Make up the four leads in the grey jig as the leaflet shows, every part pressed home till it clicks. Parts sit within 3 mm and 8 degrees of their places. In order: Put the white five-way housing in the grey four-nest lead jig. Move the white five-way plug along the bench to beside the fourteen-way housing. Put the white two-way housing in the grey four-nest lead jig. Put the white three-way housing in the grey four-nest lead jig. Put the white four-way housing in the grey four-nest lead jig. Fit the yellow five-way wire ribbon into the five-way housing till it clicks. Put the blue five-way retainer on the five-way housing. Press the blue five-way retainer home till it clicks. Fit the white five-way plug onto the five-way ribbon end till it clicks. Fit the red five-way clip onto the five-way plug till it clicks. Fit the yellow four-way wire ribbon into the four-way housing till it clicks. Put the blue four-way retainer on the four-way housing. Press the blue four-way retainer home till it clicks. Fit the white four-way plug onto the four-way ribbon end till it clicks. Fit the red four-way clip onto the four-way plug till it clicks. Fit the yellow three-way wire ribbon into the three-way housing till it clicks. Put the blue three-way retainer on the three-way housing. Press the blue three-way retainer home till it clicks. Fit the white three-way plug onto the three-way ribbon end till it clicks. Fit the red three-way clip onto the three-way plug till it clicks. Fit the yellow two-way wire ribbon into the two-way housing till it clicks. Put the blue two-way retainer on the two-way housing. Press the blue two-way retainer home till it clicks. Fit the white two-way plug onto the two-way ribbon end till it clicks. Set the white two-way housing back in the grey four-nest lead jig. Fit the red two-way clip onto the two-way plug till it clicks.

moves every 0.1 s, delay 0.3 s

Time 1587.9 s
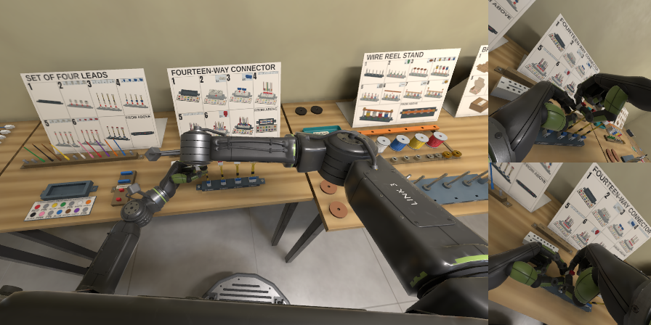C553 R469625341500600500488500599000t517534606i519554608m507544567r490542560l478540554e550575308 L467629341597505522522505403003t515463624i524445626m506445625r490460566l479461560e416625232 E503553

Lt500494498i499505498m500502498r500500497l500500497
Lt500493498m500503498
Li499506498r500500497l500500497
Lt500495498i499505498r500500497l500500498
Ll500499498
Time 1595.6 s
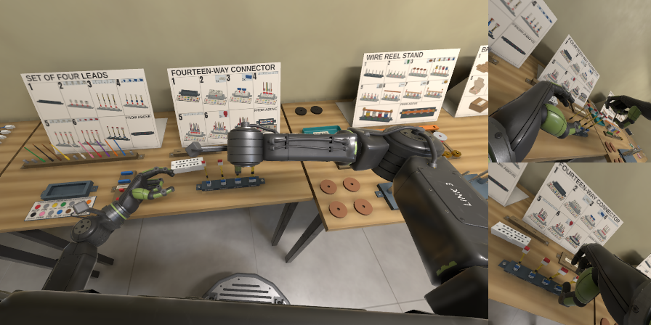C553 R500615339499600508493492599025t517519606i517575607m506543574r490540566l478539559e583571305 L444624326597506523522505403040t515481625i524426626m506426626r490460566l479461560e408618217 E503553

R547497495e543491474
R542497496e537492474
R532498497
R522498498
R511498499
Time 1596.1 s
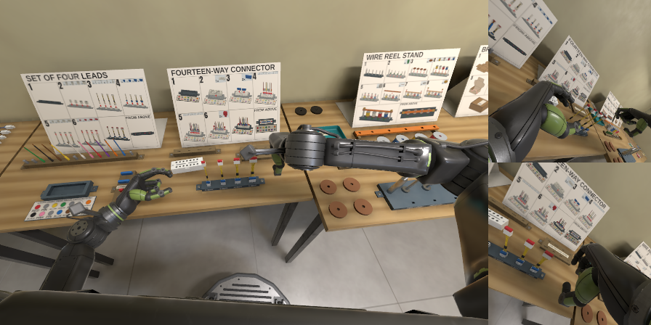C553 R526614337499600508493492599025t517519606i517575607m506543574r490540566l478539559e607568291 L443624326597506522522505403040t515481625i524426626m506426626r490460566l479461560e408619216 E503553

hold
R500499499
hold
hold
hold
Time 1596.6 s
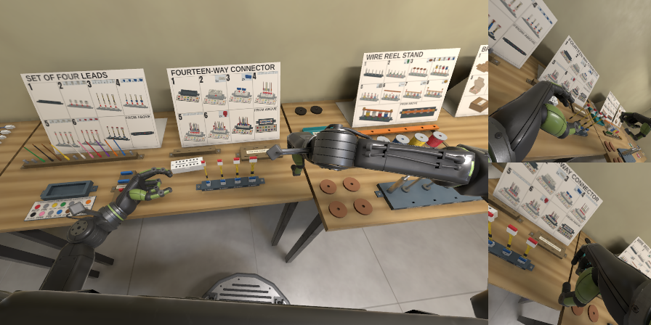C553 R534614337499600508493492599025t517519606i517575607m506543574r490540566l478539559e611567287 L443624326597506522522505403040t515481625i524426626m506426626r490460566l479461560e408618217 E503553

hold
hold
hold
hold
hold
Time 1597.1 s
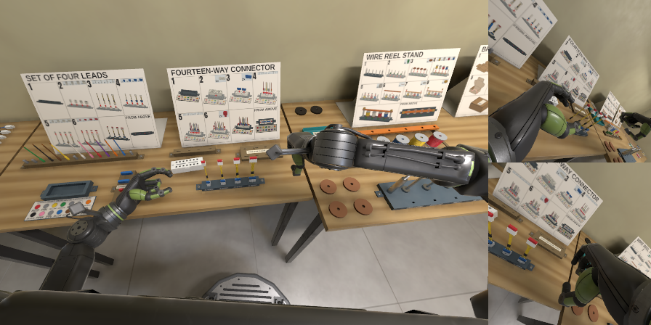C553 R534614336499600508493492599025t517519606i517575607m506543574r490540566l478539559e611567287 L443624326597506522522505403040t515481625i524426626m506426626r490460566l479461560e408618217 E503553

hold
hold
hold
hold
hold
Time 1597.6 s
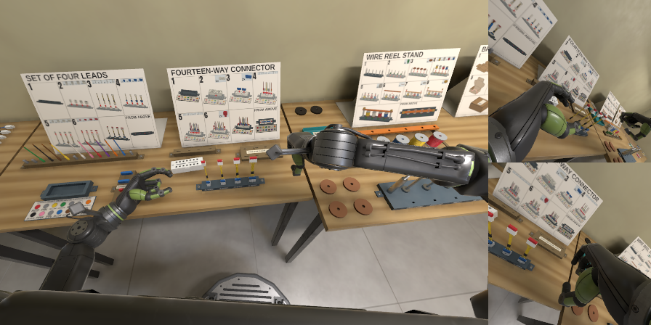C553 R534614336499600508493492599025t517519606i517575607m506543574r490540566l478539559e611567287 L443624326597506522522505403040t515481625i524426626m506426626r490460566l479461560e408618217 E503553

done
